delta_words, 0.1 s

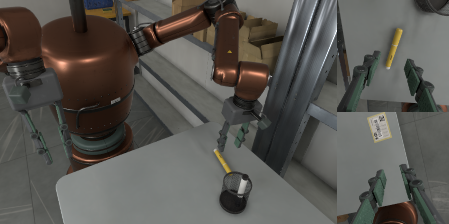R -252 405 401, 12 97 -19, -87 1 -50, 31. L 208 567 600, -4 99 11, -95 0 -31, 50. Camera 1412, 0 59 81, 100 0 0

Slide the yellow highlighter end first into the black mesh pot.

R left 53 up 4 near 13 tipaway 4 tipleft 3 L left 1 down 38 near 8 cw 1
